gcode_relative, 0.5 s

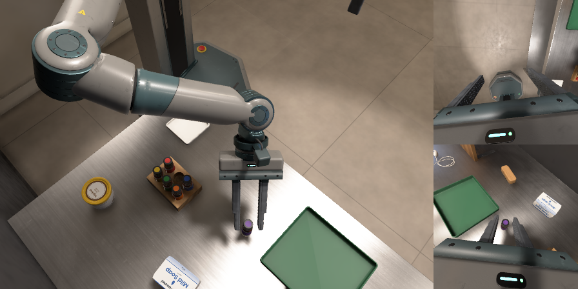R 630 -597 73, 36 -53 -77, -83 -56 0, 40. L 598 -79 324, 0 0 -100, 0 -100 0, 128. Camera 696 -818 841, -27 40 -88, 83 56 0

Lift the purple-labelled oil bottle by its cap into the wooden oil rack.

T1 G91 G1 X-0.6 Y0.2 Z10.4 A0.0 B0.0 C0.0 S0.0
T2 G91 G1 X0.0 Y0.1 Z0.0
